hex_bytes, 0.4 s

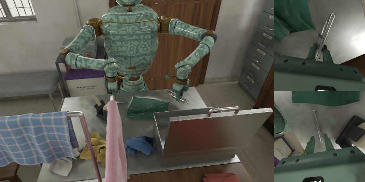R -161 709 922, 0 100 0, 3 0 -100, 30. L 239 729 908, 0 100 0, 67 0 74, 22. Base. Camera 769, -2 59 81, 100 3 0

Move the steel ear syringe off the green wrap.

800800800800800800B9765298F802800800800FFF800800800
